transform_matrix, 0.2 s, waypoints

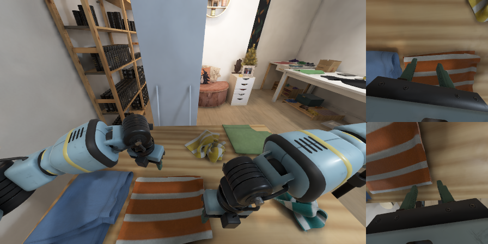R 343 -104 363, 0 17 -99, -1 -99 -17, 50. L 518 98 394, 19 -5 -98, -31 -95 -1, 50. Base. Head -3 34. Camera 210 -5 806, 82 -4 -57, -5 -100 0
right matrix: 1.000 -0.011 0.002 0.343 -0.011 -0.985 0.171 -0.104 0.000 -0.171 -0.985 0.363; gripper: 0.050
left matrix: 0.932 -0.308 0.193 0.518 -0.304 -0.951 -0.051 0.098 0.199 -0.011 -0.980 0.394; gripper: 0.050
base: 0.000 0.000 0.000
head: -0.051 0.602

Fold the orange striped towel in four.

right matrix: 1.000 -0.005 0.005 0.339 -0.006 -0.983 0.185 -0.100 0.004 -0.185 -0.983 0.356
left matrix: 0.960 -0.233 0.154 0.516 -0.236 -0.972 0.000 0.052 0.149 -0.036 -0.988 0.376
